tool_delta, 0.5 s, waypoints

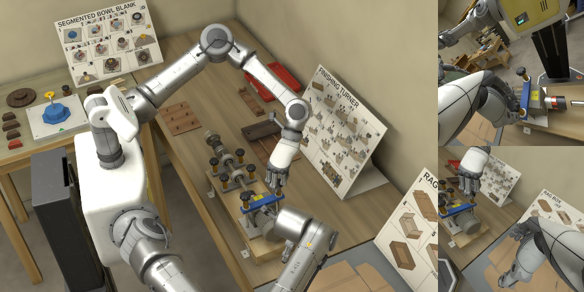R 104 1245 968, -24 97 6, 75 14 65, 89, tips 10 -2 134, 25 104 136, 6 104 135, -12 104 131. L 72 1279 1249, 0 100 0, 52 0 85, 24, tips 15 -29 135, 26 -70 136, 6 -69 136, -11 -44 71. Base. Camera 1492, -6 66 74, 100 9 0

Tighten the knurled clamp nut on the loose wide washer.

R500500500499501500501t500498500m500501499r500500500 L499500501500501619483t502479493i498513496m500510495r500500495 B500500501
